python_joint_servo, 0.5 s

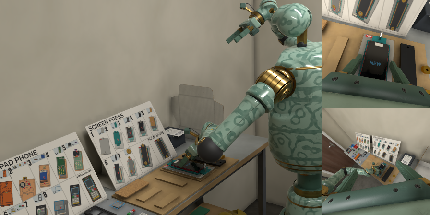R joints 105 39 -50 126 -116 92 24, 368 -36 1406, 47 68 -56, 74 -65 -17, 110. L joints 35 48 -66 115 33 -80 -87, 465 220 905, 65 1 -76, 1 -100 0, 79. Torso joints 417. Base. Camera -635 1601 1705, 64 -71 -29, -76 -64 -8
right.servo_j([1.829, 0.674, -0.880, 2.198, -2.032, 1.601, 0.424])
right.gripper.move(0.110)
left.servo_j([0.613, 0.842, -1.151, 2.014, 0.568, -1.400, -1.511])
left.gripper.move(0.079)
torso.move(0.417)
base.move(0.000, 0.000, 0.000)

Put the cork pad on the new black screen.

left.servo_j([0.634, 0.833, -1.055, 2.032, 0.705, -1.658, -1.317])
